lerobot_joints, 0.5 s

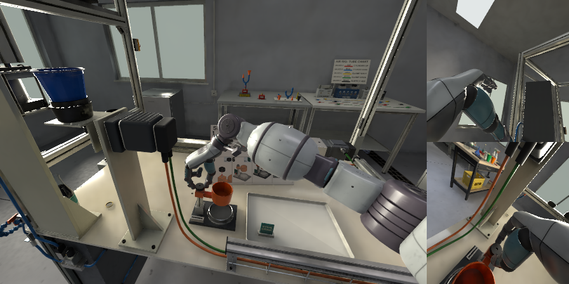R joints 104 16 -73 79 101 -71 -45, 735 158 155, -1 2 -100, -21 98 2, 15, tips 19 33 153, 25 81 154, 9 55 87. L joints 139 119 -40 135 -125 72 -98, 295 620 769, 93 27 -25, 0 -68 -73, 119, tips 21 14 152, 30 -130 154, 6 -130 154. Torso joints 428. Base. Head 10 27. Camera 230 16 600, 88 15 -45, 17 -98 0
{"right_j1.pos": 103.8, "right_j2.pos": 16.5, "right_j3.pos": -73.5, "right_j4.pos": 79.4, "right_j5.pos": 100.6, "right_j6.pos": -71.4, "right_j7.pos": -44.8, "right_grip.pos": 13, "right_thumb_x.pos": 19.1, "right_thumb_y.pos": 32.5, "right_thumb_z.pos": 153.5, "right_index_x.pos": 25.1, "right_index_y.pos": 80.5, "right_index_z.pos": 154.4, "right_middle_x.pos": 8.8, "right_middle_y.pos": 55.5, "right_middle_z.pos": 87.0, "left_j1.pos": 139.1, "left_j2.pos": 119.1, "left_j3.pos": -39.9, "left_j4.pos": 135.0, "left_j5.pos": -124.5, "left_j6.pos": 72.4, "left_j7.pos": -98.3, "left_grip.pos": 100, "left_thumb_x.pos": 21.4, "left_thumb_y.pos": 13.5, "left_thumb_z.pos": 151.9, "left_index_x.pos": 29.9, "left_index_y.pos": -129.6, "left_index_z.pos": 153.6, "left_middle_x.pos": 5.8, "left_middle_y.pos": -130.1, "left_middle_z.pos": 154.5, "t1.pos": 427.6, "forward.pos": 0.0, "left.pos": 0.0, "turn_left.pos": 0.0, "pan.pos": 10.0, "tilt.pos": 27.0}

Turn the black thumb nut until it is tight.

{"right_j1.pos": 103.8, "right_j2.pos": 16.5, "right_j3.pos": -73.5, "right_j4.pos": 79.5, "right_j5.pos": 100.4, "right_j6.pos": -71.4, "right_j7.pos": -44.6, "right_grip.pos": 17, "right_thumb_x.pos": 10.6, "right_thumb_y.pos": 29.9, "right_thumb_z.pos": 153.6, "right_index_x.pos": 33.2, "right_index_y.pos": 84.0, "right_index_z.pos": 154.5, "right_middle_x.pos": 8.8, "right_middle_y.pos": 55.4, "right_middle_z.pos": 86.2, "left_j1.pos": 139.1, "left_j2.pos": 119.0, "left_j3.pos": -39.9, "left_j4.pos": 135.0, "left_j5.pos": -124.6, "left_j6.pos": 72.4, "left_j7.pos": -98.3, "left_grip.pos": 100, "left_thumb_x.pos": 21.4, "left_thumb_y.pos": 13.5, "left_thumb_z.pos": 151.9, "left_index_x.pos": 29.9, "left_index_y.pos": -129.5, "left_index_z.pos": 153.6, "left_middle_x.pos": 5.8, "left_middle_y.pos": -130.1, "left_middle_z.pos": 154.5, "t1.pos": 427.6, "forward.pos": -0.1, "left.pos": 0.1, "turn_left.pos": 0.0, "pan.pos": 10.0, "tilt.pos": 27.0}
